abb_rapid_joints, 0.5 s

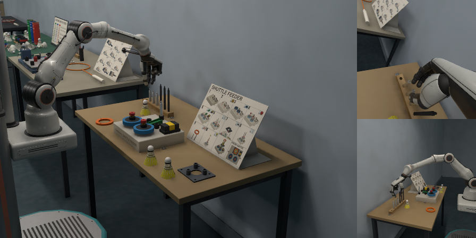R joints -18 39 71 8 42 -42, 771 301 163, -1 -1 -100, 79 61 -2, 28, tips 21 41 177, 34 91 178, 9 91 178, -14 57 94, -30 55 85. Torso joints 444. Base. Camera -409 -1990 875, 49 80 -35, 86 -52 0
MoveAbsJ [-18.3,39.2,71.2,8.1,42.4,-42.1], vmax, fine, tool0;
g_MoveTo 28.3;
Set_thumb [21.4,41.4,176.8];
Set_index [33.8,91.1,178.2];
Set_middle [8.5,91.0,177.5];
Set_ring [-13.9,57.4,93.7];
Set_little [-30.1,55.4,84.7];
Set_torso [444.0];
Set_base [0.0,0.0,0.0];

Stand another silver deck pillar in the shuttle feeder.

MoveAbsJ [-20.4,49.1,63.2,8.8,38.4,-39.4], vmax, fine, tool0;
g_MoveTo 28.1;
Set_thumb [21.4,42.0,176.1];
Set_index [33.8,90.9,177.6];
Set_middle [8.5,91.1,177.5];
Set_ring [-14.0,57.3,93.0];
Set_little [-29.7,55.5,84.8];
